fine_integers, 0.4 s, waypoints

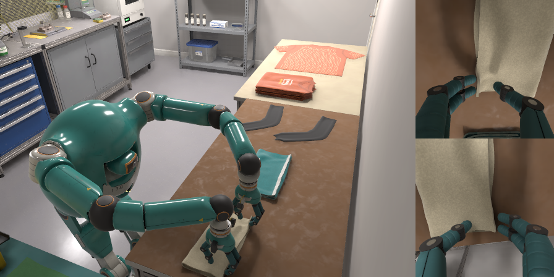R 636 -108 859, -1 0 -100, 100 6 -1, 45, tips 0 -32 145, 12 31 146, -12 30 146. L 620 104 863, 0 0 -100, -100 -6 0, 30, tips 0 24 145, 12 -23 146, -12 -23 147. Base. Camera 985 -687 1738, -46 71 -53, 85 53 -3
63576,-10796,85903,-21523,-22782,168,4511,0,-3167,14518,1152,3065,14639,-1152,3044,14642,61986,10374,86259,-22896,21497,21,2978,0,2378,14542,1152,-2311,14642,-1151,-2310,14654,0,0,0

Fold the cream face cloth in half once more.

64810,-10737,89592,-21710,-22588,153,4507,0,-3192,14504,1151,3128,14635,-1151,3090,14625,63249,10820,90072,-22891,21497,12,2998,0,2373,14548,1152,-2339,14629,-1151,-2338,14640,-1,24,1
